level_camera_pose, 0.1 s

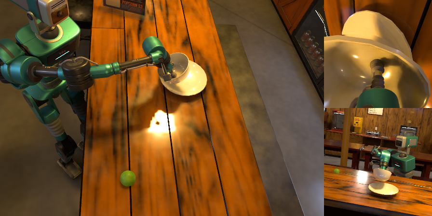R 157 870 761, 55 83 4, -75 52 -41, 0. Camera 2007, 10 82 56, 99 -12 0
R539717440555583504425552459000

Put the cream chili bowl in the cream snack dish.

R541718446558581507429555456000
